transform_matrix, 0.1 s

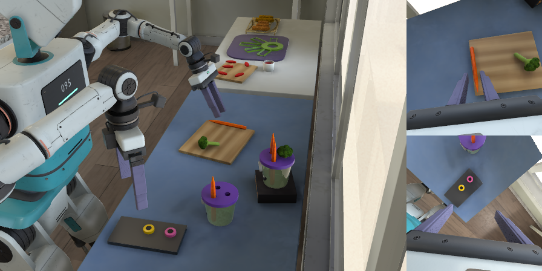R 407 -209 219, 1 -1 -100, 63 -78 1, 116. L 454 460 63, 42 -8 -91, -19 -98 0, 32. Base. Camera 779 -937 841, -23 82 -52, 97 25 -3
right matrix: 0.777 0.630 0.006 0.407 0.630 -0.777 -0.007 -0.209 0.000 0.009 -1.000 0.219; gripper: 0.116
left matrix: 0.889 -0.195 0.415 0.454 -0.178 -0.981 -0.079 0.460 0.423 -0.004 -0.906 0.063; gripper: 0.032
base: 0.000 0.000 0.000

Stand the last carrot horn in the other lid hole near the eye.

left matrix: 0.889 -0.195 0.415 0.454 -0.178 -0.981 -0.079 0.459 0.422 -0.003 -0.906 0.052
